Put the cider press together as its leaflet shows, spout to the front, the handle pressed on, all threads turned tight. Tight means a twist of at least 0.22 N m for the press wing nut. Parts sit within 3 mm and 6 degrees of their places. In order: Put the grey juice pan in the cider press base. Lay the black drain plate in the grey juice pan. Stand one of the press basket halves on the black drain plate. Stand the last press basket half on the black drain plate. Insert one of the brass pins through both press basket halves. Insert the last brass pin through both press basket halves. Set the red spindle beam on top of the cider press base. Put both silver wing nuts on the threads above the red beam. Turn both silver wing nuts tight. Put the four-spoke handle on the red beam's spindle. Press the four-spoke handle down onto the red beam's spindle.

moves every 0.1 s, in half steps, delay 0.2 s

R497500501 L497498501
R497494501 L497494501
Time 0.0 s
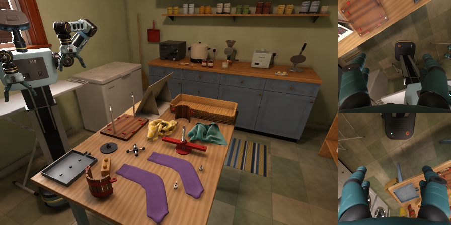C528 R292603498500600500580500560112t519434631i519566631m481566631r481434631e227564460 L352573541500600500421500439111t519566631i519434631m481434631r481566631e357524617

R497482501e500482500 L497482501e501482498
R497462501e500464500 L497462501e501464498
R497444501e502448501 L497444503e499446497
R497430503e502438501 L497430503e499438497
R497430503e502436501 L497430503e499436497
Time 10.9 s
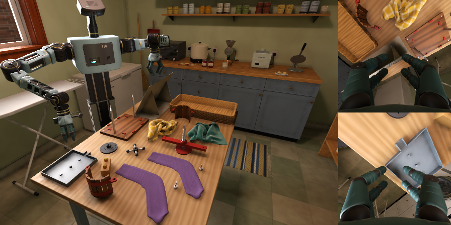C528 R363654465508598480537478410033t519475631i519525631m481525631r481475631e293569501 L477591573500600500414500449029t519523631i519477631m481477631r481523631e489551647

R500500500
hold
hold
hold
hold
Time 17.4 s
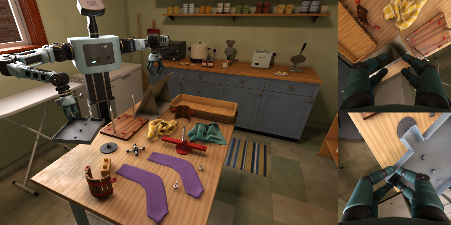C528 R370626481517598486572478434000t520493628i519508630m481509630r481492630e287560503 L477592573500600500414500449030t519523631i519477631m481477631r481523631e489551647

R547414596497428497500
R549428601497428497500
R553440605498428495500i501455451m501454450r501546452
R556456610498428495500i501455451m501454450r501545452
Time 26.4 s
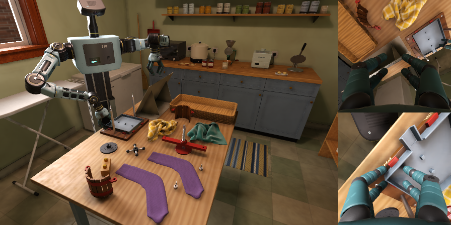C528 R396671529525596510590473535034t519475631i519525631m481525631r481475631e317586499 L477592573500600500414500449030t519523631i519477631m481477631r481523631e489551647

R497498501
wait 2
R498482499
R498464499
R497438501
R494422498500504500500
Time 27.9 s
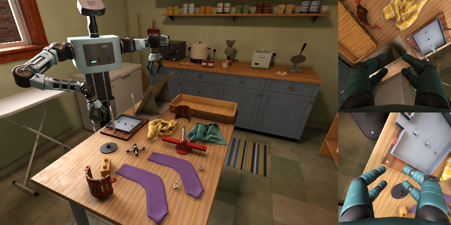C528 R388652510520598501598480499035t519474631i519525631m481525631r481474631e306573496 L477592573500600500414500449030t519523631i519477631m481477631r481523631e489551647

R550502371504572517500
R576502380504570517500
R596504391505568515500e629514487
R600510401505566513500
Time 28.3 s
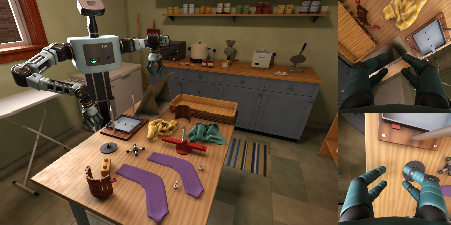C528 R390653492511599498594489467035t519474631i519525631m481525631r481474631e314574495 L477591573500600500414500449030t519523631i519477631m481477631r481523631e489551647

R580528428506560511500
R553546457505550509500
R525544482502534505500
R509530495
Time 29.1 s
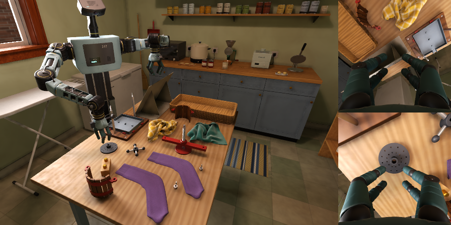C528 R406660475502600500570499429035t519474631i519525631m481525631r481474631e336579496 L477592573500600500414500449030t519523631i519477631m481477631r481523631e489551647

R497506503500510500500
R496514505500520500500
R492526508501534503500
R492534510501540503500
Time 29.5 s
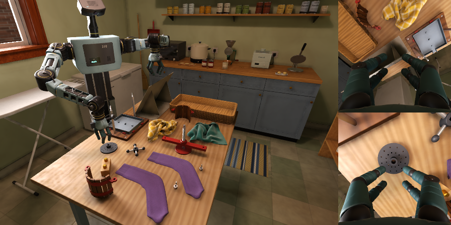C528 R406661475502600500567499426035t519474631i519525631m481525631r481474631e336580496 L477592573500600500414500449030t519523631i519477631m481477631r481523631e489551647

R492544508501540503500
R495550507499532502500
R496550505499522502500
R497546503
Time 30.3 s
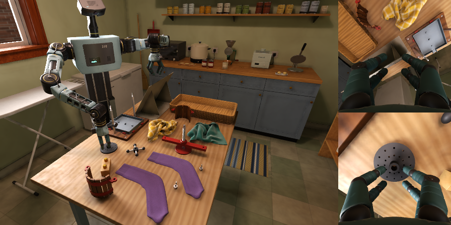C528 R405674477499600501547501412035t519474631i519525631m481525631r481474631e340586500 L477592573500600500414500449030t519523631i519477631m481477631r481523631e489551647

hold
Rt500507500i500495500m500495500r500506500
Rt500513500i500488500m500489500r500512500
Rt500512500m500489500r500512500
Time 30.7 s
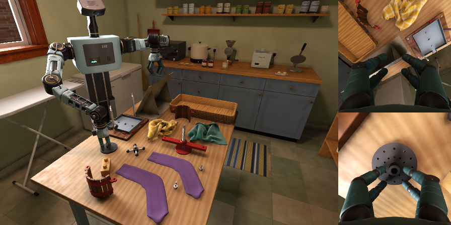C528 R406675477500600500547501412033t519476631i519524631m481525631r481475631e340587500 L477592573500600500414500449030t519523631i519477631m481477631r481523631e489551647

Rt500503500i500495500m500493500r500505500
Rt500499499i500501499m500495500r500505500
Rt500506498i500493498m500497499r500504499
Rt500512496i500486495m500491496r500511495
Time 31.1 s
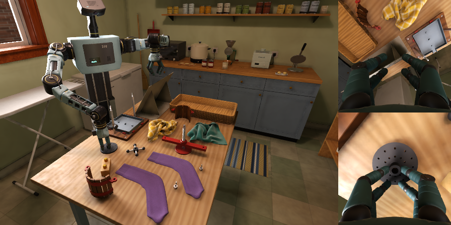C528 R405675477500600500547500412021t519482632i519519632m481515631r481485631e340587500 L477592573500600500414500449030t519523631i519477631m481477631r481523631e489551647

Rt500515495i500480493m500486494r500515493
Rt500514495i500479492m500487494r500514493
Rr500509496
Rt500511496i500481493m500495498r500505498
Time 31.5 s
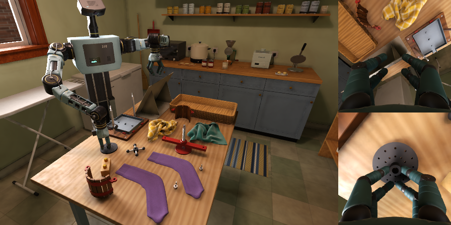C528 R405675477500600500547500412018t519485631i519519631m481507628r481495627e340587500 L477592573500600500414500449030t519523631i519477631m481477631r481523631e489551647

Rt500508497i500487496m500501500r500499500
Rt500506498i500489497m500502501r500498501
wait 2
R497482501i500488496e497486492
R497458501
R497420501
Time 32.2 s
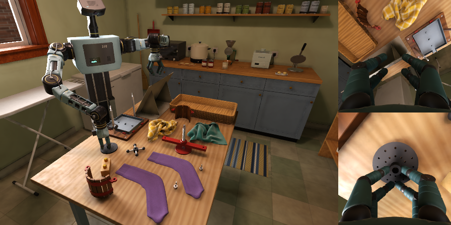C528 R405675477500600500547500412019t519484631i519519632m481509629r481493628e340587500 L477592573500600500414500449030t519523631i519477631m481477631r481523631e489551647

R500388504501498498500
R513368510500496500500t500507498i500488496m500499499r500501499
R530362521t500508497i500487495m500497498r500503498
R557374535500494500500t500509497i500485495m500495498r500505498e531454489
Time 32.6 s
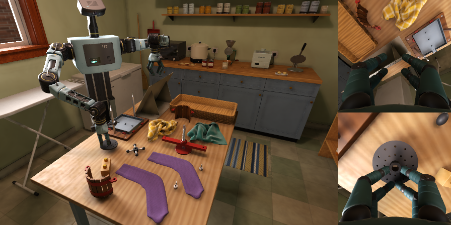C528 R406664477500600500547500412017t519485631i519518631m481509629r481493628e336580496 L477592573500600500414500449030t519523631i519477631m481477631r481523631e489551647

R580392551t500510496i500483494m500494498r500506498e559460499
R598410565502494501500t500511496i500482493m500493497r500507497e583464509
R602424578502494501500t500513495i500480492m500492496r500508496
R593440598500494500500
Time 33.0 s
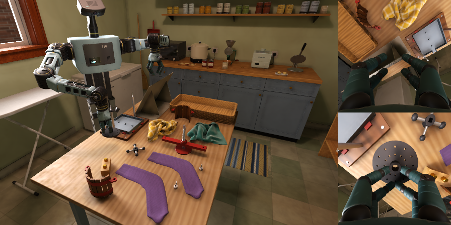C528 R414645482500600500549500413017t519485631i519518631m481507628r481494628e342574495 L477592573500600500414500449030t519523631i519477631m481477631r481523631e489551647

R578456613500494500500
R555476632500494500500
R532494640500494500500
R503516642501494498500
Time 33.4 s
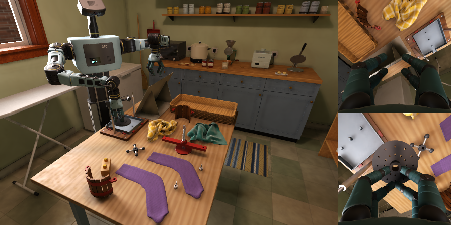C528 R429636496500600500552500415016t519485631i519518631m481507628r481495627e354572498 L477592573500600500414500449030t519523631i519477631m481477631r481523631e489551647

R477536638501492498500e504526510
R453554628e489532506
R438566617503494499500e481536505
R432580606502494501500
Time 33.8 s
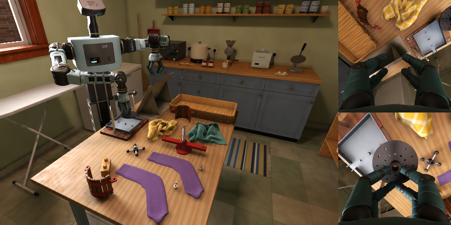C528 R430639517500600499555500416016t519485631i519518631m481507628r481495627e356575500 L477592573500600500414500449030t519523631i519477631m481477631r481523631e489551647

R435590592502494501500
R452594567502494501500t500510496i500483493m500495498r500505498
R470588540t500511496i500481492m500493497r500507497
R484564517t500512495i500480491
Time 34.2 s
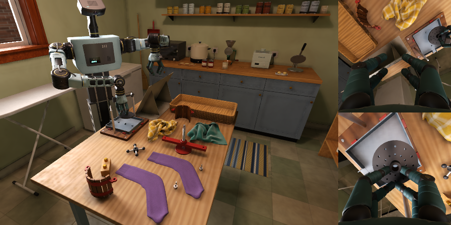C528 R421651533500600499557500418016t519485631i519518631m481507628r481495627e353582502 L477592573500600500414500449030t519523631i519477631m481477631r481523631e489551647

Rm500492496r500508496
Ri500480492
R497504501t500510497i500483494m500495498r500505498
Rt500506498i500489496m500501500r500499500
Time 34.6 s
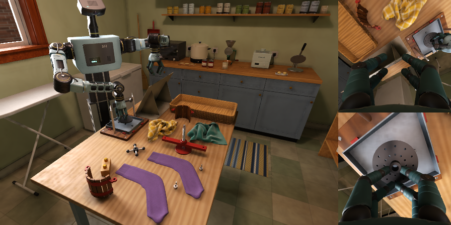C528 R419661536499600500559500419016t519485631i519517631m481507628r481495628e352586504 L477592573500600500414500449030t519523631i519477631m481477631r481523631e489551647

Rt500505499i500490497m500502501r500498501
R497500501501498498500t500506498
R496504498502498496500
R493512497505498493500
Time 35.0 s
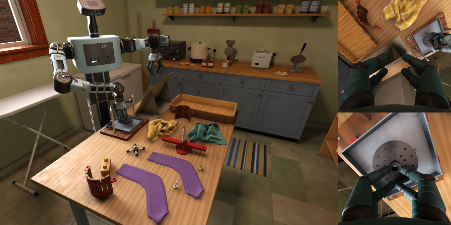C528 R419661537500600500559500419017t519485632i519518631m481508629r481493628e352586504 L477592573500600500414500449030t519523631i519477631m481477631r481523631e489551647

R489520495507500490500
R489524495507500488500
R489524495507500490500
R493522497
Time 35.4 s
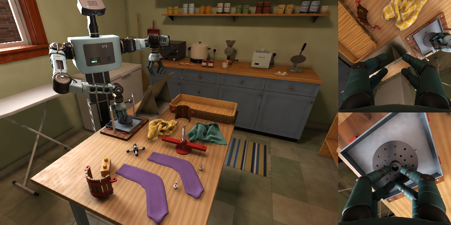C528 R418663536503600503559500419017t519485631i519518631m481509629r481493629e349587503 L477592573500600500414500449030t519523631i519477631m481477631r481523631e489551647

R496518498504500495500
R497516501t500507498i500488496m500498499r500502499
R497514501501500498500t500509497i500486495m500496498r500504498
R497514501i500484494m500495498r500505498
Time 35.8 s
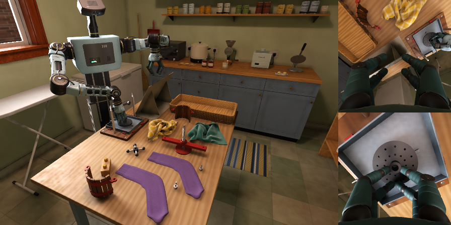C528 R417667536507600505559500419017t519485631i519518631m481509629r481493629e347589503 L477592573500600500414500449030t519523631i519477631m481477631r481523631e489551647

R497512501t500511496i500482493m500494497r500506497
R497510501t500512495i500481492m500492496r500507496
Ri500480491m500492496r500508496
hold
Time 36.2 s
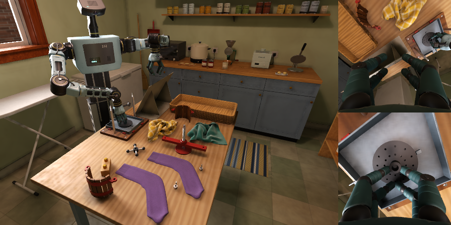C528 R417669536507600505559500419016t519485631i519518631m481507628r481495628e347590504 L477592573500600500414500449030t519523631i519477631m481477631r481523631e489551647

Ri500480492
R497502501
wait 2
R497500501t500520491i500469483m500481489r500518489
R497498501t500519491i500470484m500480488r500519488
Rt500507498i500489497m500493497r500507497
Rt500498500i500501500m500502500r500498500
Rt500496500i500504500m500504500r500496500
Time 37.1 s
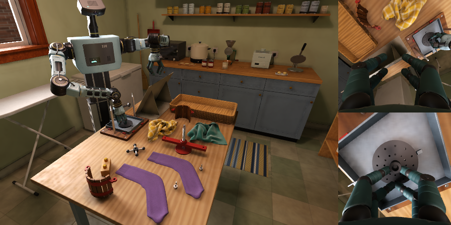C528 R417669536507600505559500419017t519485631i519518631m481507628r481494628e347590504 L477592573500600500414500449030t519523631i519477631m481477631r481523631e489551647

Rt500495500i500505500m500506500r500495500
Rt500489500i500511499m500514502r500485502
Rt500491500i500508500m500514503r500484503
Rt500494500i500503500m500512503r500486503
Rt500499500m500507502
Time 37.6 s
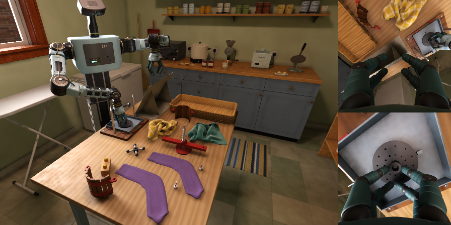C528 R417670536507600505559500420036t519475631i519527631m481518629r481483629e347590504 L477592573500600500414500449030t519523631i519477631m481477631r481523631e489551647

Rm500505501r500496501
Rm500505501
Rr500498500
Rm500504500
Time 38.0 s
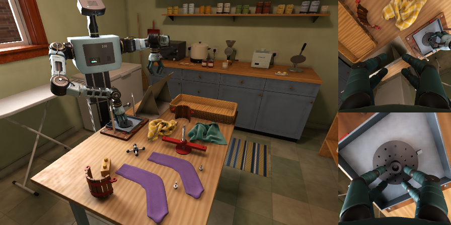C528 R417669536507600505559500419036t519474631i519526631m481526631r481474631e347590504 L477592573500600500414500449030t519523631i519477631m481477631r481523631e489551647

hold
Rm500503500
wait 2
Rm500501501
R498496499m500500501 L500502500500498500500
R498478499e502486490 L514518502500488500500
R496456500e500476485 L532540501500474500500
R493428501m500499500 L556566502500458500500
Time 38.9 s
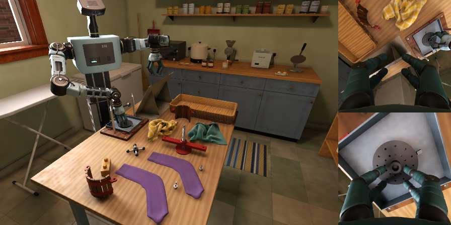C528 R417669536507600505559500419036t519474631i519526631m481528632r481474631e347590504 L477592573500600500415500448030t519523631i519477631m481477631r481523631e489551647

R486408503m500498499 L575586501500444500500
R462402503499500502500 L588600502501436498500
R431406504 L594608503499432497500
R401418504 L594610503499430497500
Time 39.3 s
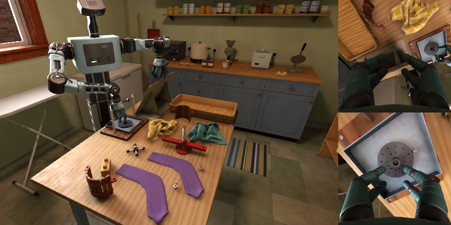C528 R416657536507600505559500419036t519474631i519526631m481526631r481474631e345584500 L488604573499600500430499428030t519523631i519477631m481477631r481523631e489553649

R380426502498500504500 L594610503499430497500
R369430497e394456473 L594610503499430497500
R368430488498500506500i500499500e386446476 L596610504499430497500
R375428471t500510497i500485495m500486496r500515496 L598610504500430496500
